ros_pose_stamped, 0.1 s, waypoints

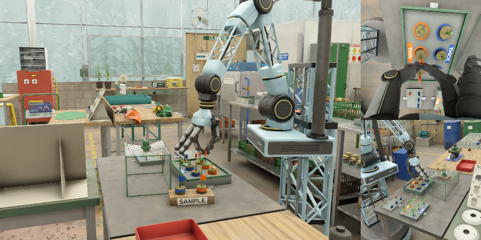R 431 234 110, 4 1 -100, 96 29 4, 0, tips 0 -11 175, 30 115 165, 0 10 177, -30 115 165. Base. Camera 549 1517 451, -1 -99 -16, -100 1 -1
pose: {position: {x: 0.4308, y: 0.2335, z: 0.1104}, orientation: {x: 0.594, y: 0.804, z: 0.014, w: 0.012}}
gripper: {position: 0.0000}
thumb: {thumb_x: 0.0000, thumb_y: -0.0109, thumb_z: 0.1753}
index: {index_x: 0.0303, index_y: 0.1148, index_z: 0.1654}
middle: {middle_x: 0.0000, middle_y: 0.0102, middle_z: 0.1770}
ring: {ring_x: -0.0303, ring_y: 0.1148, ring_z: 0.1654}
base: {forward: 0.0000, left: 0.0000, turn_left: 0.000}

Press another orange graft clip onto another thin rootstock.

pose: {position: {x: 0.4301, y: 0.2339, z: 0.1047}, orientation: {x: 0.595, y: 0.804, z: 0.020, w: 0.016}}
thumb: {thumb_x: 0.0000, thumb_y: 0.0019, thumb_z: 0.1696}
index: {index_x: 0.0303, index_y: 0.1181, index_z: 0.1625}
middle: {middle_x: 0.0000, middle_y: -0.0055, middle_z: 0.1699}
ring: {ring_x: -0.0303, ring_y: 0.1181, ring_z: 0.1625}
base: {forward: 0.0001, left: 0.0000, turn_left: 0.000}
